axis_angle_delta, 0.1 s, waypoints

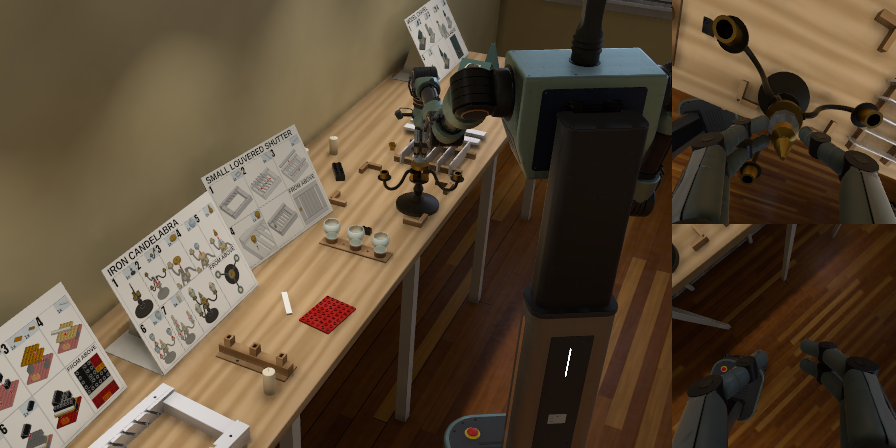R 464 -216 279, 35 2 -94, 32 -94 10, 35, tips 0 -26 146, 12 26 147, -12 25 146. L 635 248 206, 0 0 -100, 99 -16 0, 32, tips 0 25 146, 12 -24 146, -12 -24 146. Base. Camera -1676 670 1424, 84 -6 -54, -7 -100 0

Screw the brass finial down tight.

right position: -0.1 0.0 0.0; rotation: -0.50 -0.36 0.78 0.3; gripper: 3.5; thumb: 0.0 -0.1 -0.1; index: 0.0 0.0 0.0; middle: 0.0 0.0 0.0
left position: 0.0 -0.1 0.0; rotation: 0.02 -0.04 -1.00 0.2; gripper: 2.4; thumb: 0.0 -0.4 0.0; index: 0.0 0.5 0.0; middle: 0.0 0.4 0.0
base: 0.0 0.0 0.0
